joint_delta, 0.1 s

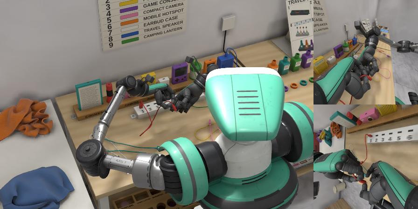R joints 56 31 -40 97 97 -81 77, 460 25 154, -61 77 -16, 56 29 -77, 10, tips 17 30 107, 18 65 108, 6 44 74, -10 40 65, -21 40 59. L joints 80 46 -65 96 120 -65 1, 472 30 170, -53 -42 -74, -60 80 -3, 0, tips 17 -37 106, 19 -53 109, 6 -45 63, -10 -43 56, -22 -41 51. Torso joints 200. Base. Camera -653 608 1324, 67 -31 -67, -41 -91 1

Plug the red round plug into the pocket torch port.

R490517511498511493482501t500499500i501500500m500500500r500500500l500499501 L500503501502499502503500t501489494i502511493m500500500r500500500l500500500
